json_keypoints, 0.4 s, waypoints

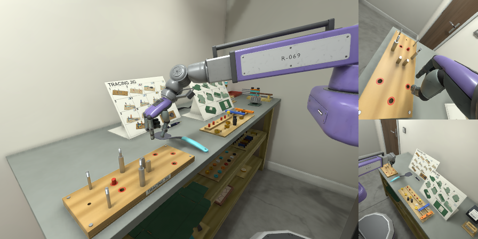R 615 193 104, -1 1 -100, 54 84 0, 7, tips 15 29 122, 15 66 123, 6 36 87, -9 31 78, -19 32 70. Base. Camera 282 664 358, 43 -84 -32, -89 -46 -1
{"arm": {"points": [616.4, 191.9, 224.3, 607.4, 181.4, 104.3, 622.2, 204.4, 104.3], "thumb": [14.6, 28.7, 121.7], "index": [15.2, 66.0, 122.7], "middle": [5.9, 36.3, 86.7], "ring": [-8.7, 31.1, 77.9], "little": [-18.8, 32.0, 70.2]}, "base": [0.0, 0.0, 0.000]}

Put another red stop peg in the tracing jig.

{"arm": {"points": [604.3, 47.6, 231.8, 594.7, 37.3, 111.9, 612.6, 58.0, 111.8], "thumb": [14.7, 28.7, 121.6], "index": [15.3, 66.2, 122.6], "middle": [5.9, 36.4, 86.9], "ring": [-8.8, 30.7, 77.1], "little": [-18.3, 32.2, 70.5]}, "base": [0.0, 0.1, 0.000]}
